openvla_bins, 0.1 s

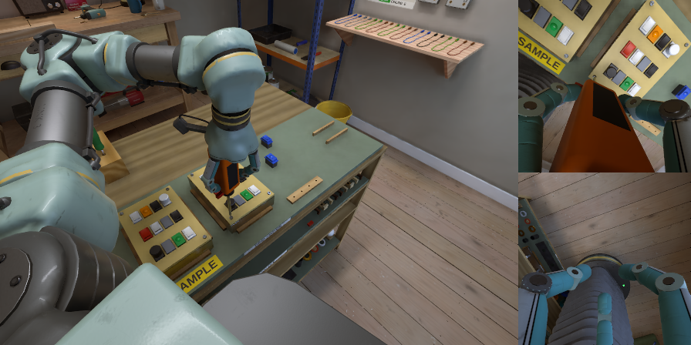R 517 255 357, 0 70 72, -14 71 -69, 38, tips 0 -27 146, 23 14 146, -23 13 147. L -56 7 512, -8 61 78, -32 -76 56, 34, tips 0 23 143, 36 -17 147, -12 3 140. Base. Head 36 46. Camera 582, 0 -70 -72

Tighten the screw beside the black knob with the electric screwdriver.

128 128 128 128 128 128 68 128 128 128 128 128 128 128 128 128 128 129 129 128 128 128 35 128 128 128 128 128 128 128 128 128 128 128 128 128 128
